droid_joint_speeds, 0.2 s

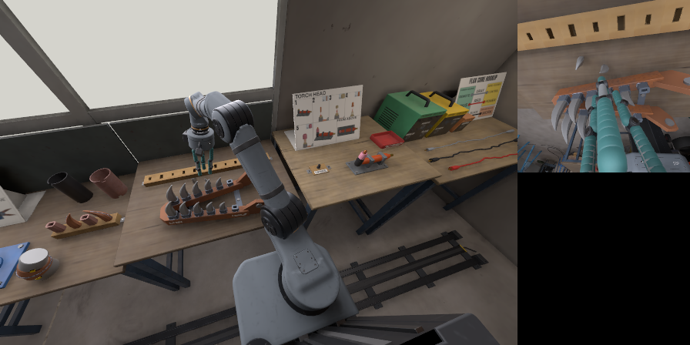R joints -7 -17 41 70 -13 85 -40, 588 249 128, -12 16 -98, 56 -80 -20, 36. Torso joints 699. Base. Camera 15 149 729, 62 -17 -76, -27 -96 0

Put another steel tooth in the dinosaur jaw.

[-0.52, 0.13, 0.57, -0.83, -0.57, 0.14, 0.68, 0.72, 0.000, 0.000, 0.000, 0.00]
